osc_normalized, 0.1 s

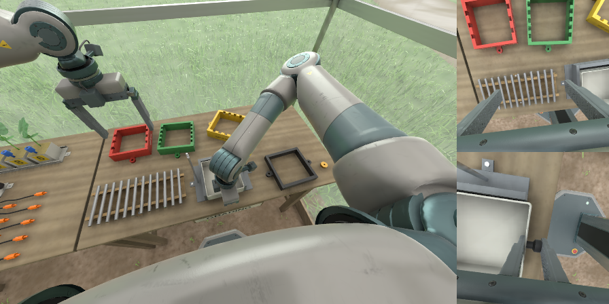R 317 -61 54, 0 0 -100, -100 0 0, 30. L 528 210 299, 0 0 -100, 0 -100 0, 128. Base. Camera 126 -17 657, 55 -14 -82, -25 -97 0

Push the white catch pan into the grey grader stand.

[0.018, -0.001, -0.034, 0.000, 0.000, 0.000, 0.69, 0.000, 0.000, 0.000, 0.000, 0.000, 0.000, -1.00, 0.000, 0.000, 0.000]
